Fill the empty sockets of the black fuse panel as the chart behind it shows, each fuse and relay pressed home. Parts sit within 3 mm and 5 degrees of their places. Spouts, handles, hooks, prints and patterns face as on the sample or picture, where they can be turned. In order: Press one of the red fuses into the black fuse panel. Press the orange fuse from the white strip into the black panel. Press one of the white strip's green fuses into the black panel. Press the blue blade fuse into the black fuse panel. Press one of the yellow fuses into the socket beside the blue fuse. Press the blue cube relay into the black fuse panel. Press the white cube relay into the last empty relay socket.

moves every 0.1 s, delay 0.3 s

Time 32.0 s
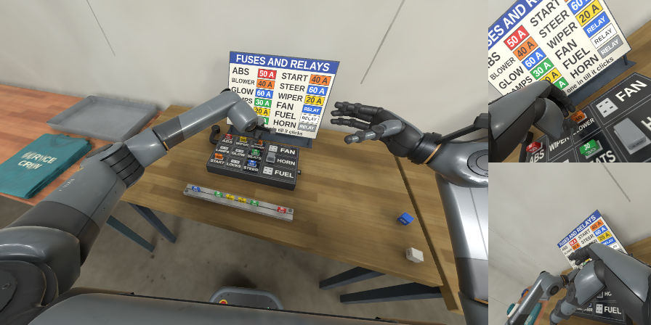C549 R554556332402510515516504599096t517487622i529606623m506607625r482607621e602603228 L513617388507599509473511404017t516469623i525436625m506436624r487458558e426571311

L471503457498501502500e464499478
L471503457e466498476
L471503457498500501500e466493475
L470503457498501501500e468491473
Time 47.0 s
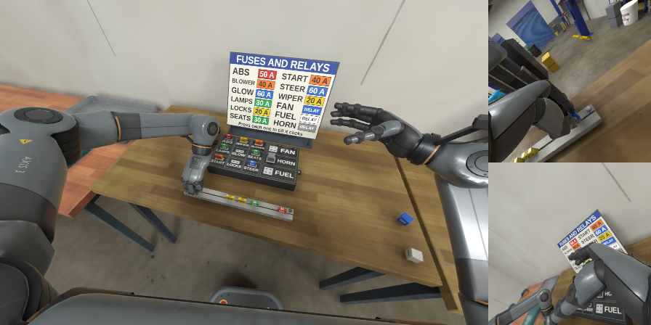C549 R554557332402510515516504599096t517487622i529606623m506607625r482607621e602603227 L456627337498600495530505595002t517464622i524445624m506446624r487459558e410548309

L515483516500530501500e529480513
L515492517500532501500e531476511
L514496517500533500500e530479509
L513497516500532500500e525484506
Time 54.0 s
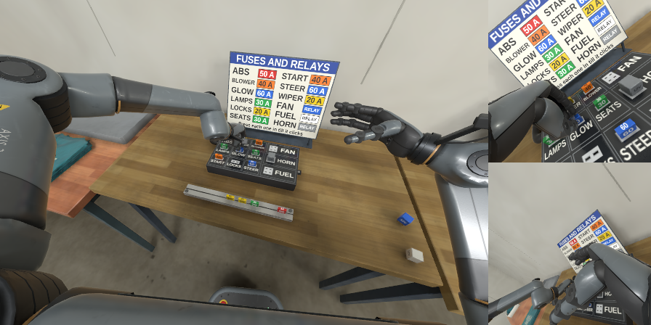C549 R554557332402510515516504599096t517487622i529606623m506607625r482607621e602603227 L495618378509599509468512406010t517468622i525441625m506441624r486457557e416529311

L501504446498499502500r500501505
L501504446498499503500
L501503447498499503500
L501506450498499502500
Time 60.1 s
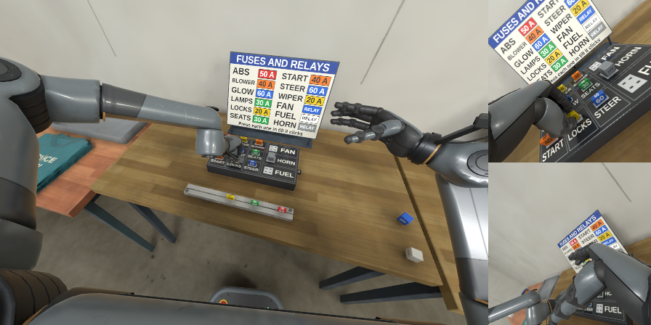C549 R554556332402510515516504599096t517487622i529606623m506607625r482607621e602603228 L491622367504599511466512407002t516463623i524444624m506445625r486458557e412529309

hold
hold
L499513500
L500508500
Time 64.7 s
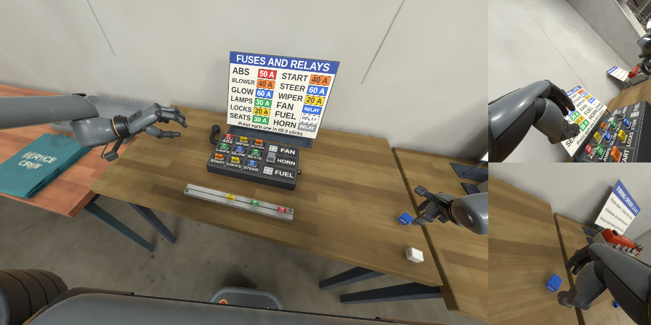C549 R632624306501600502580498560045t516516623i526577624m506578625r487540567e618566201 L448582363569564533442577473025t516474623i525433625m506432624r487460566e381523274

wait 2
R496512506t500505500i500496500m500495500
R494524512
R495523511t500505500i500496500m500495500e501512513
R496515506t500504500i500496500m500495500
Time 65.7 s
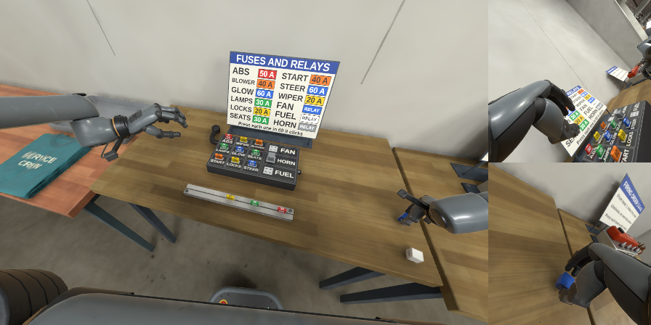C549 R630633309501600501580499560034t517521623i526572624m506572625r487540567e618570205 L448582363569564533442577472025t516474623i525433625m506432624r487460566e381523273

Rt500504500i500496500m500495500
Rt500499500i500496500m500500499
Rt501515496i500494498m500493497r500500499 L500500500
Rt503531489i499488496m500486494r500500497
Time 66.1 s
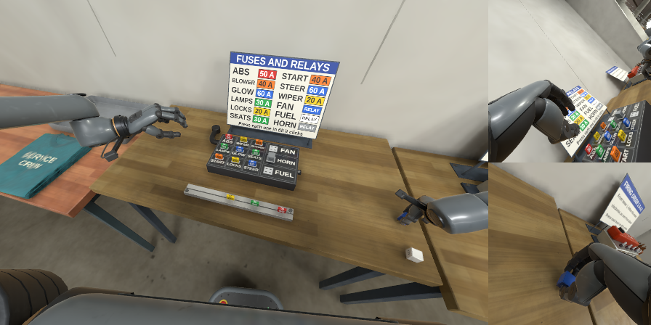C549 R630633310501600501580498560026t517524624i525567624m506566625r487540567e619570206 L448582363569564533442577473025t516474623i525433625m506432624r487460566e381523274

Rt505542481i499482493m500481491
R500494500t506540482m500481491r500500497
R500486500i498481493m500479490r500500497
R500475500r500500497
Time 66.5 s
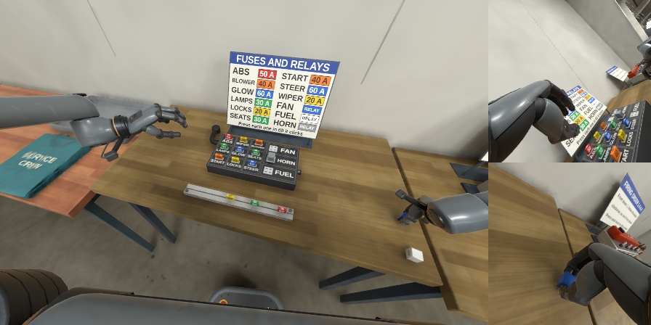C549 R630633310501600501580498560022t516526623i525565624m506564624r487540566e619570206 L448582363569564533442577473025t516474623i525433625m506432624r487460566e381523274

R497468501r500500497
R487467509500498500500
R476470519500495500500r500501497
R466481527500493500500e509496528
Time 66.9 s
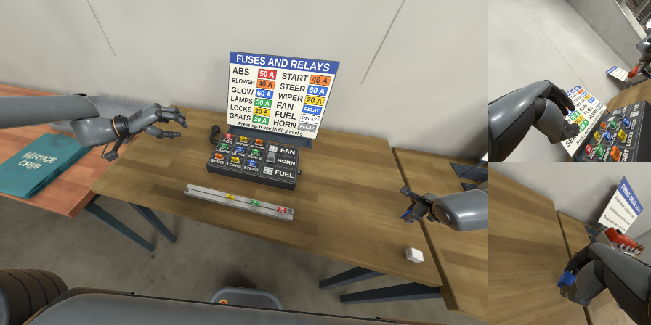C549 R630628310501600501580498560021t516527623i525565624m506565624r487540562e619568205 L448582363569564533442577473025t516474623i525433625m506432624r487460566e381523274

R460493530499492500500e509500535
R458499531500491500500r500501498e507501538
R458499531500491500500e503507541
R458498531500491501500e500513540
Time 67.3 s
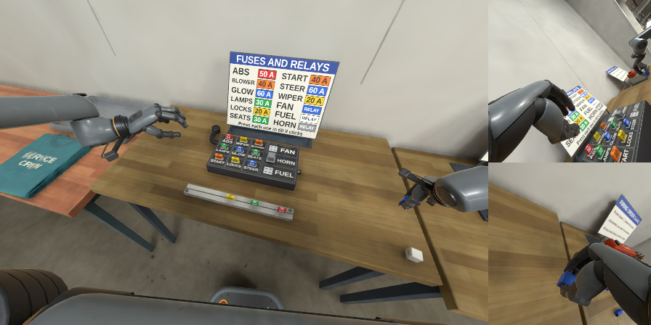C549 R621616317501600501576498565021t516527623i525565624m506565624r487541558e622564213 L448582363569564533442577473025t516474623i525433625m506432624r487460566e381523274

R457499532500491501500e496518542
R457499532501491500500e492521541
R457498532501491500500e489521541
R457498531500491501500e486520541
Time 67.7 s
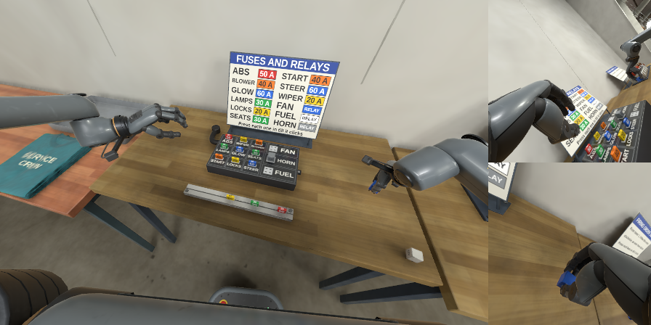C549 R605615329502600501568498573021t516527623i525565624m506564624r487542556e624567230 L448582363569564533442577472025t516474623i525433625m506432624r487460566e381523274

R457499531500492501500e483518541
R457499531501492500500e480515540
R457498531501491500500e478512539
R458498531500491501500e477509537
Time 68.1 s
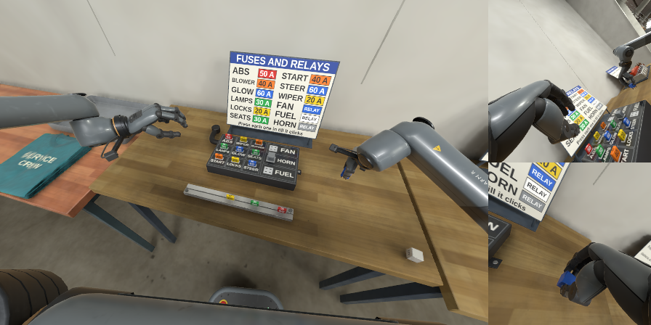C549 R584615344501600501556499583021t516527623i525565624m506564624r487542556e620576249 L448582363569564533442577472025t516474623i525433625m506432624r487460566e381523274

R458499531500491501500e475507536
R457499531501491500500e473505535
R457499531501491500500e475497534
R458498531501491501500e476490534
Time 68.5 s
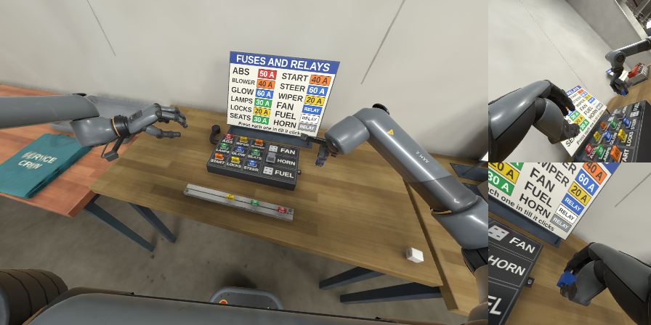C549 R565614358501600501545499589021t516527623i525565624m506564624r487542556e610582266 L448582363569564533442577472025t516474623i525433625m506432624r487460566e381523274

R459498530501492501500e474489532
R459499530500492501500e474486531
R463500528500492501500e474487527
R474504520501494500500
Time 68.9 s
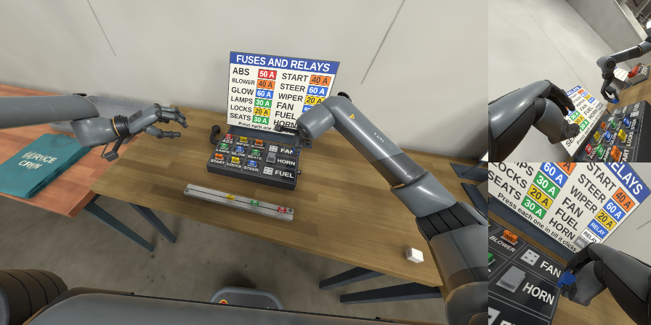C549 R548614370501600501534499594021t516527623i525565624m506564624r487542556e598581282 L448582363569564533442577472025t516474623i525433625m506432624r487460566e381523274

R485509511501497500500
R494509505501499501500
R498504502e500497501
hold
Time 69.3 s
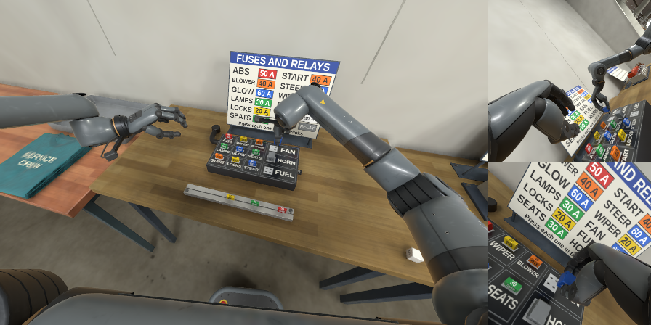C549 R531614383501600501522499598021t516527623i525565624m506564624r487542556e587576293 L448582363569564533442577472025t516474623i525433625m506432624r487460566e381523274

R500500500
hold
hold
hold
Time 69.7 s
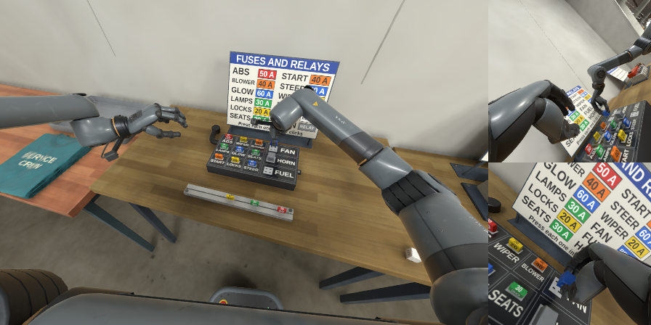C549 R528617385501600502521498598021t516527623i525565624m506564624r487542556e586575295 L448582363569564533442577473025t516474623i525433625m506432624r487460566e381523274

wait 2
R501503500
R501507499
R501507499
R500505500
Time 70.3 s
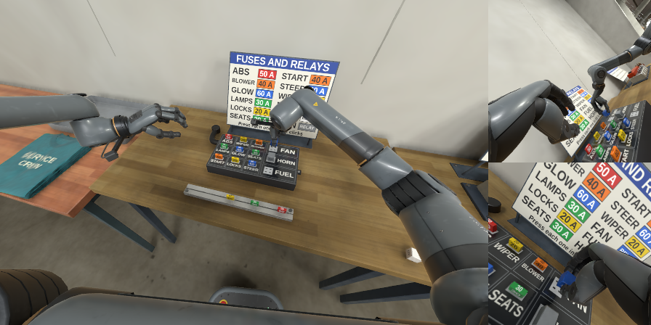C549 R528617385500600502521498598021t516527623i525565624m506564624r487542556e586575295 L448582363569564533442577472025t516474623i525433625m506432624r487460566e381523274

R500504500
R500503499
R500504499
R500504500
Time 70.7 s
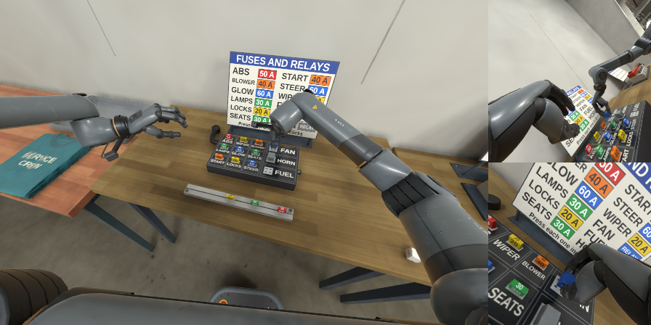C549 R529619385500600502521498598021t516527623i525565624m506564624r487542556e586576294 L448582363569564533442577472025t516474623i525433625m506432624r487460566e381523274

R500504500
R500505499
hold
hold
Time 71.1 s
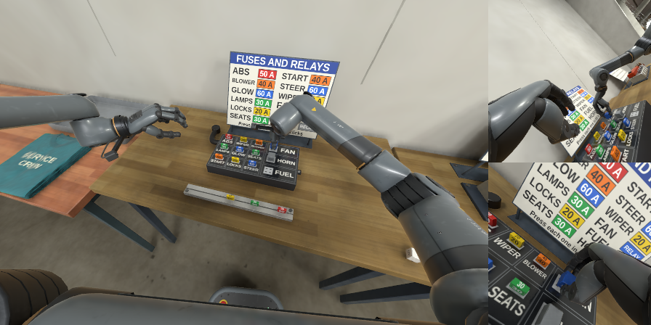C549 R529621385500600502521498598021t516527623i525565624m506564624r487542556e586577294 L448582363569564533442577473025t516474623i525433625m506432624r487460566e381523274

hold
R500508500
R500512500e500500500
R501514499e502498500
R501516500e501499500
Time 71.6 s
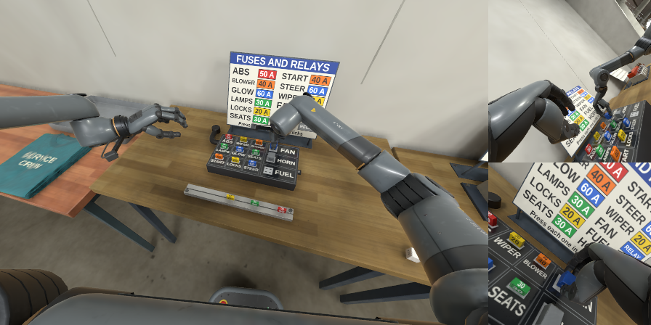C549 R529621385500600502521498598021t516527623i525565624m506565624r487542556e586577294 L448582363569564533442577473025t516474623i525433625m506432624r487460566e381523274

R501519500499501500500e500502499
R501520500
R501520500
hold
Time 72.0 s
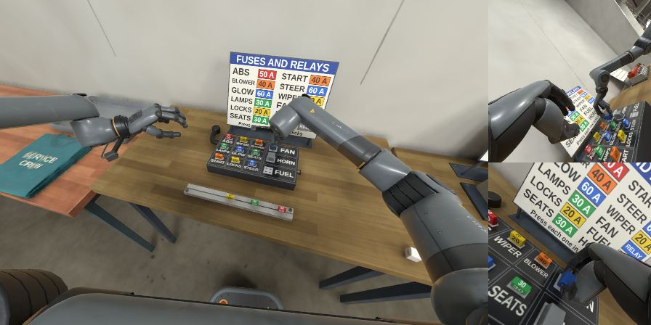C549 R529623386500600503521497598021t516528623i525565624m506564624r487542556e586576295 L448582363569564533442577473025t516474623i525433625m506432624r487460566e381523275

R501512500
R501507500
R501502500
R500499500
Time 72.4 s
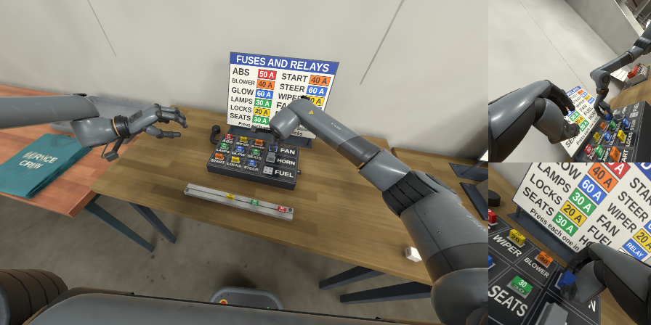C549 R529624386500600504522496598021t516527623i525565624m506564624r487542556e586576296 L448582363569564533442577473025t516474623i525433625m506432624r487460566e381523275

R500498500
hold
hold
R500500500t502521493i499490497m500489496
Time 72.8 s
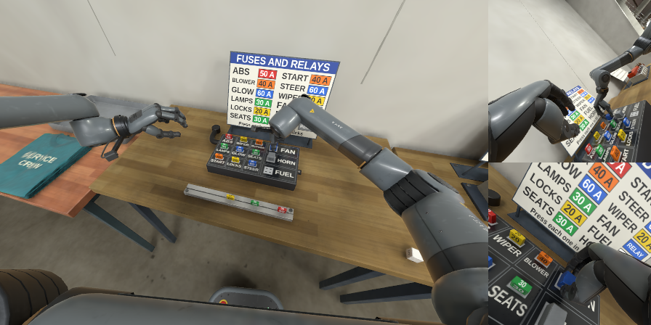C549 R529623385500600502522498598021t516527623i525565624m506564624r487542556e587575294 L448582363569564533442577472025t516474623i525433625m506432624r487460566e381523274

R500502500t500501500i500499500m500499500
Rt500499500i500501500m500501500
R500501499t500499500i500502500m500502500
R500493499t500499500i500502500m500502500
R502485498t500498500i500502500m500502500
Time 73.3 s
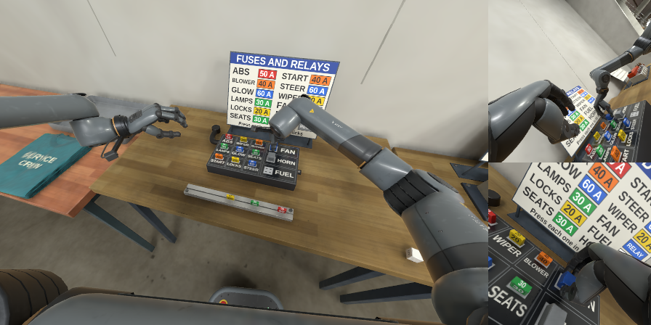C549 R529624385500600503522497598024t516525623i525566624m506565625r487542556e586575295 L448582363569564533442577473025t516474623i525433625m506432624r487460566e381523274

R509479490500505500500t501492500i501509500m500508500r500499504
R517480479500510500500t501491500i501511500m500510500r500499505
R526488470500515500500t501493500i501507500r500499505e522500485
R532497464500518500500t500497500r500499506e525503480
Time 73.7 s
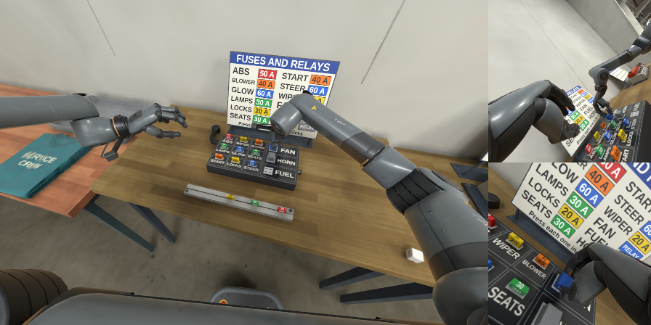C549 R529619384500600502523498597029t516523623i526569624m506568625r487542556e587573294 L448582363569564533442577472025t516474623i525433625m506432624r487460566e381523274

R534502461500519499500r500499505e525503478
R534502461500519499500r500500504e525495479
R534501461499519500500e526485481
R534501461499520500500t500501500e526478482
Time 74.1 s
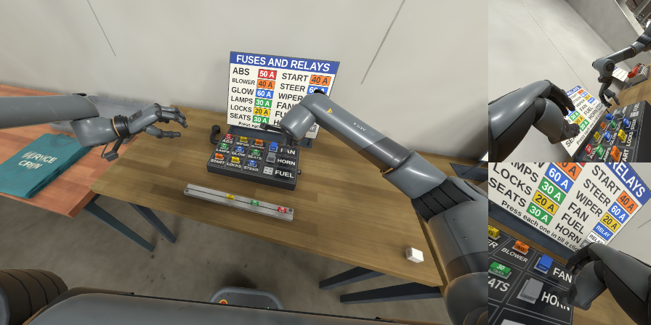C549 R541615370501600503544497590045t517516623i526578624m506577625r487540564e597573289 L448582363569564533442577473025t516474623i525433625m506432624r487460566e381523274

R535502460499520499500e523483480
R534501461499519499500e522483478
R534501461499519500500e520482477
R534501461499520500500e519484475
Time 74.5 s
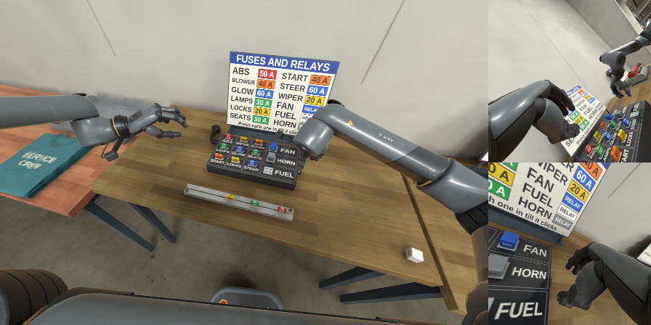C549 R556616354501600503568497573045t517516623i526578624m506578625r487540566e608568279 L448582363569564533442577473025t516474623i525433625m506432624r487460566e381523274

R534502460499520500500
R534501461500519499500
R535501461500519499500
R535501461499519500500
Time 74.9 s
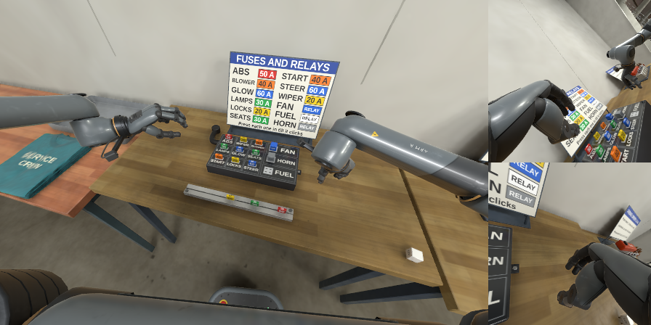C549 R570617337501600502586498551045t517516623i526578624m506578625r487541566e617560269 L448582363569564533442577473025t516474623i525433625m506432624r487460566e381523274

R534502460499518500500
R534502461499518500500
R534501461500518500500
R534501461500518500500
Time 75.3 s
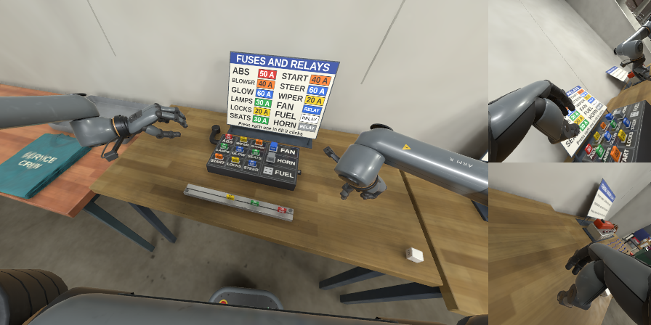C549 R585617319502600501597498525045t517516623i526578624m506578625r487541566e623553255 L448582363569564533442577473025t516474623i525433625m506432624r487460566e381523274

R533501462499518500500
R534501462499518500500
R534501462500518500500
R533501462500518500500
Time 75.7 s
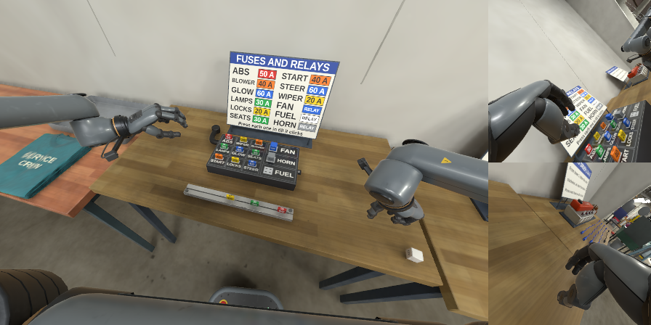C549 R600618302502600501600498498045t517516623i526578624m506578625r487541566e626539241 L448582363569564533442577473025t516474623i525433625m506432624r487460566e381523274

R530505465499516500500
R525510471499513500500
R516515483499508500500
R507516494500503500500
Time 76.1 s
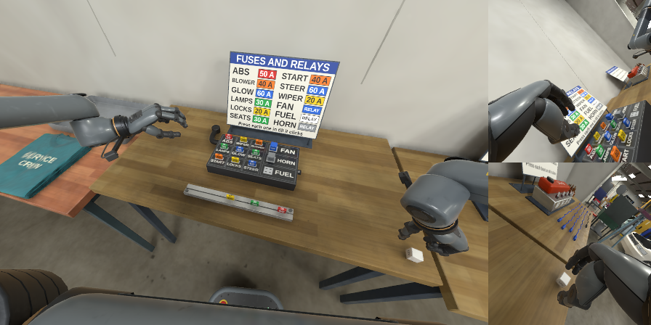C549 R615619286502600500596498471045t517516623i526578624m506578625r487541566e621520231 L448582363569564533442577473025t516474623i525433625m506432624r487460566e381523274

R502511498
hold
hold
hold
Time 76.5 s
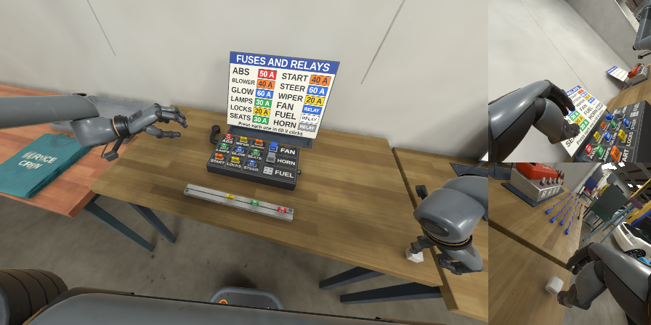C549 R620625279501600500592499461045t517516623i526578624m506578625r487541566e619517230 L448582363569564533442577472025t516474623i525433625m506432624r487460566e381523274

hold
R500511505500501500500t500503500i500498500m500497500
R500521508t500505500i500496500m500495500
R500521506i500496500m500495500
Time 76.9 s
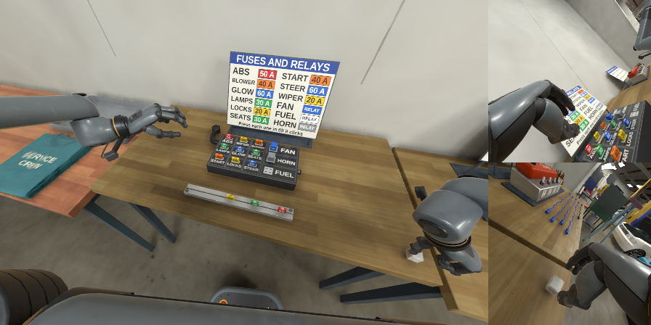C549 R621625279501600500592499461045t517516623i526578624m506578625r487541566e620517230 L448582363569564533442577473025t516474623i525433625m506432624r487460566e381523274

R501514503t500504500i500496500m500495500
R500506501t500503500i500496500m500495500
Rt500503500i500496500m500495500
Rt500503500i500496500m500495500
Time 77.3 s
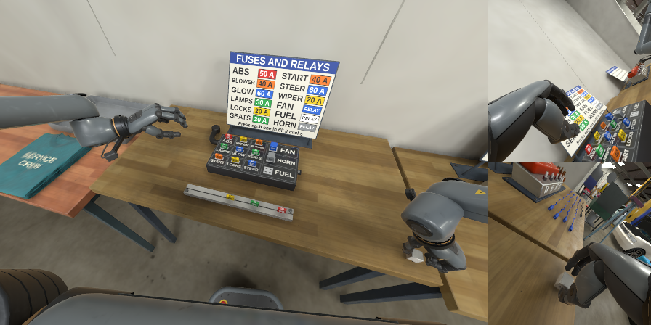C549 R620633282501600499592499460036t517520623i526574624m506573625r487541566e623526232 L448582363569564533442577472025t516474623i525433625m506432624r487460566e381523274

R500500500t500503500i500496500m500495500
Rt500504500i500496500m500495500
Rt500499500i500496500m500499499
Ri500496500
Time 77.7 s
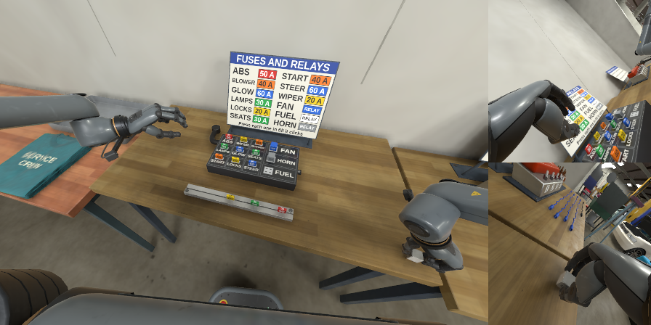C549 R621634282501600500592499460029t517523623i526570624m506567625r487541566e624528233 L448582363569564533442577473025t516474623i525433625m506432624r487460566e381523274

Rt501509498i500498499m500495498
R500499500t502526492i499491497m500488495r500500498
R500493500t504539484i499484494m500482492r500500497
R500485501t505540483i498481494m500480491
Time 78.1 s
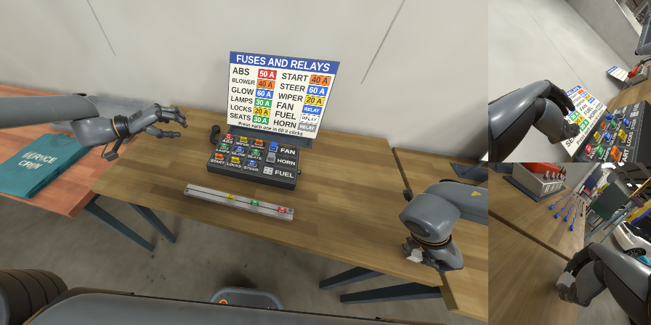C549 R621634282501600500592499460026t517523624i525565625m506565624r487541566e624528233 L448582363569564533442577473025t516474623i525433625m506432624r487460566e381523274

R498475501i498481493r500500497
R494468504499498500500m500479490r500500497
R480473515499490500500
R465483525500482500500r500500497
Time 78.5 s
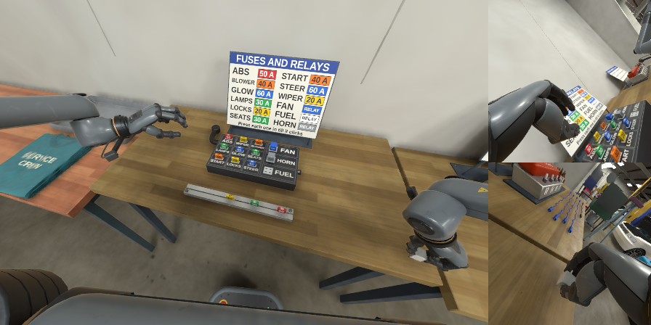C549 R620631282501600500592499460021t516527623i525565624m506564624r487541564e623525232 L448582363569564533442577472025t516474623i525433625m506432624r487460566e381523274

R458492531500479500500
R456497533500478500500
R456498533500477500500r500501498
R456498532500477500500
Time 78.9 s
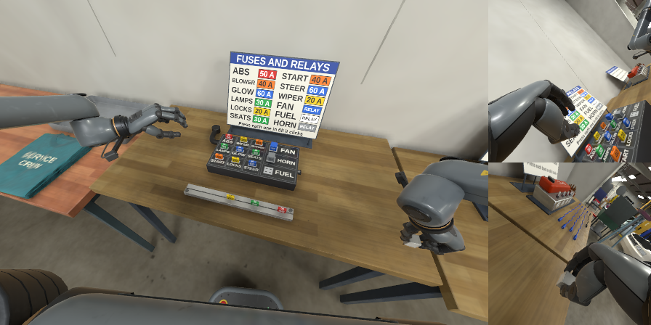C549 R610619290502600499598498478021t516527623i525565624m506564624r487541560e622522232 L448582363569564533442577473025t516474623i525433625m506432624r487460566e381523274

R456498532500478500500
R455498532500478501500r500501499
R455498532500478501500
R456498532501478500500
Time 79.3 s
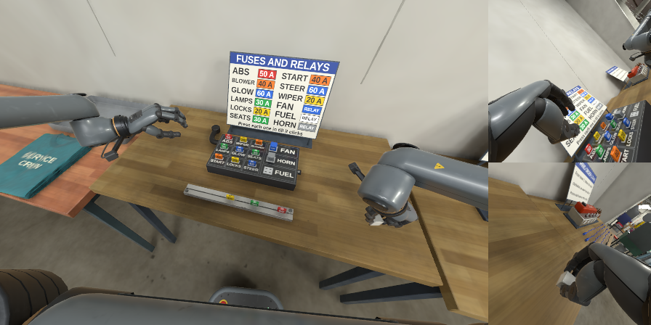C549 R591618304502600500599498512021t516527623i525565624m506564624r487542558e626541242 L448582363569564533442577472025t516474623i525433625m506432624r487460566e381523274

R456498532501477501500e486517535
R456498532500477501500e485508536
R456497532500478501500
R456497531501478501500
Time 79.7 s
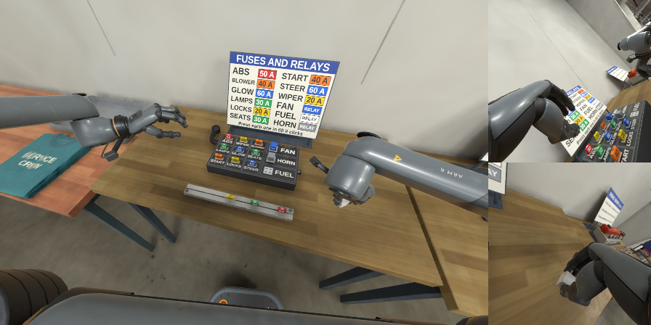C549 R573617316502600500591498541021t516527623i525565624m506564624r486542557e623557257 L448582363569564533442577472025t516474623i525433625m506432624r487460566e381523274

R456498531501477501500
R456498532500477501500
R457497532500478501500
R457498532501478501500
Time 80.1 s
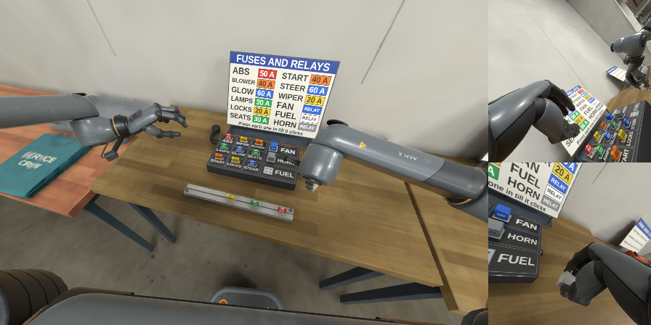C549 R554616330502600501572498569021t516527623i525565624m506564624r486542557e615561272 L448582363569564533442577472025t516474623i525433625m506432624r487460566e381523274

R457498532501478501500
R461499529500480501500
R472504521500485501500e485507511
R484509512501491501500
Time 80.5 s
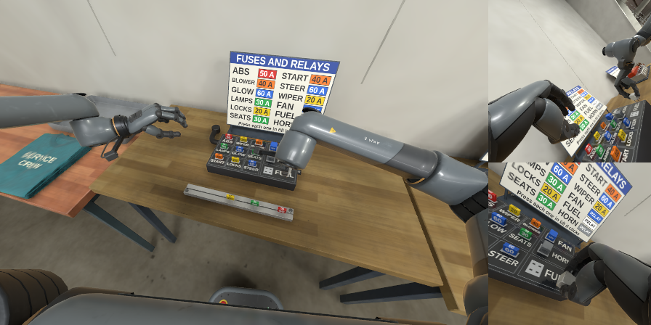C549 R532615346501600501541498591021t516527623i525565624m506564624r486542557e605564284 L448582363569564533442577472025t516474623i525433625m506432624r487460566e381523274

R494508506501496501500
R498504503
R499502501500500501500
hold
